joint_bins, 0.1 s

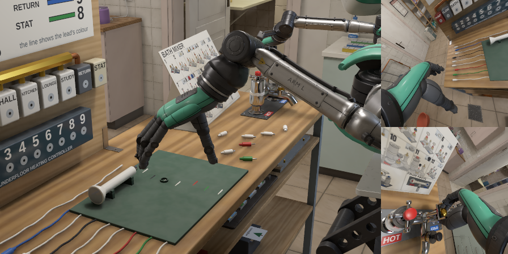R joints 96 78 -91 84 54 -63 44, 555 -575 163, 0 -21 -98, 85 -51 11, 18, tips 15 30 124, 23 62 125, 6 64 126, -9 41 57, -21 41 52. L joints 101 121 -69 130 82 -81 36, 312 493 273, 1 0 -100, -88 -47 -1, 96, tips 15 12 123, 21 -106 124, 4 -106 125, -13 -107 122, -28 -104 102. Torso joints 273. Base. Camera -101 1195 648, 45 -81 -36, -87 -48 0

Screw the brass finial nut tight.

128 128 128 128 128 128 128 8 127 127 129 128 129 129 128 129 128 128 128 128 128 128 128 128 128 128 128 128 128 128 255 128 128 128 128 128 128 128 128 128 128 128 128 128 128 128 128 128 128 128
